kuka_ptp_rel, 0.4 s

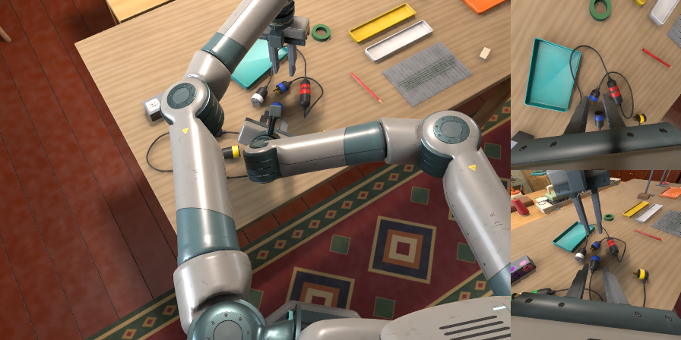R joints 84 -17 -101 88 -143 96 122, 608 239 85, 77 0 -64, -16 -97 -19, 35. L joints 81 24 -71 53 82 -97 18, 771 235 81, -5 -12 -99, -16 -98 13, 33. Torso joints 621. Camera 47 197 1007, 41 7 -91, 16 -99 0

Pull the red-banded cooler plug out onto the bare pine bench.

R: PTP_REL {A1 1.85, A2 12.93, A3 -3.59, A4 10.12, A5 -4.87, A6 -10.13, A7 -5.43}
L: PTP_REL {A1 -0.04, A2 0.13, A3 1.99, A4 7.41, A5 -0.99, A6 1.15, A7 16.21}
SET_torso({t1 2.1})
